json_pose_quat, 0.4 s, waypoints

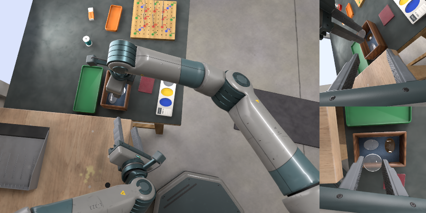R 732 -40 113, 11 18 -98, 62 -78 -8, 43. L 590 13 157, 76 -23 -61, -65 -36 -67, 64. Camera 438 -23 875, 20 -13 -97, -56 -83 0
{"right": {"position": [0.732, -0.040, 0.113], "rotation": [0.068, -0.941, -0.323, -0.080], "gripper": 0.043}, "left": {"position": [0.590, 0.013, 0.157], "rotation": [0.155, -0.715, 0.544, -0.411], "gripper": 0.064}}

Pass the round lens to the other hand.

{"right": {"position": [0.750, -0.040, 0.087], "rotation": [0.002, -0.945, -0.326, -0.003], "gripper": 0.039}, "left": {"position": [0.591, 0.014, 0.157], "rotation": [0.155, -0.715, 0.545, -0.410]}}
